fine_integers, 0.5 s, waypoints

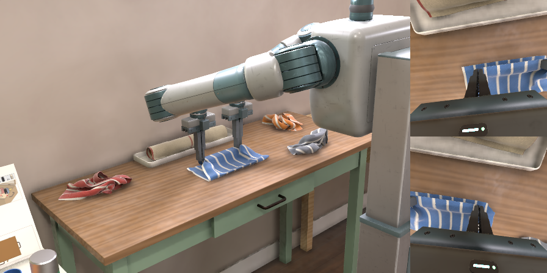R 643 -79 905, 0 1 -100, -1 -100 -1, 3. L 644 116 905, 0 0 -100, -1 -100 0, 3. Base. Camera -718 1181 1622, 73 -59 -34, -64 -77 -4
64313,-7931,90503,-31332,107,23,327,64402,11647,90543,31384,-96,48,322,0,0,0

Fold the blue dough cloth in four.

64240,-6819,89110,-31423,113,-19,483,64387,10558,89152,31446,-76,48,500,2,1,2
